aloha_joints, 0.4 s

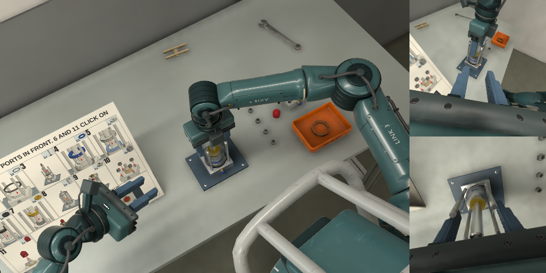R joints 97 13 -94 81 -83 88 67, 491 -11 113, 1 0 -100, 1 -100 0, 64. L joints 89 81 -81 122 -49 44 -43, 418 180 228, 31 -83 -47, -94 -35 -1, 30. Torso joints 336. Base. Camera 43 138 1019, 46 -14 -88, -47 -88 -11
[1.550, 1.421, -1.421, 2.134, -0.857, 0.771, -0.754, 0.28, 1.693, 0.229, -1.647, 1.407, -1.449, 1.537, 1.166, 0.58, 0.336, 0.000, 0.000, 0.000]

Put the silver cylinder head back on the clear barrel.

[1.549, 1.421, -1.421, 2.134, -0.857, 0.771, -0.755, 0.28, 1.742, 0.232, -1.615, 1.391, -1.411, 1.590, 1.152, 0.78, 0.336, 0.000, 0.000, 0.000]
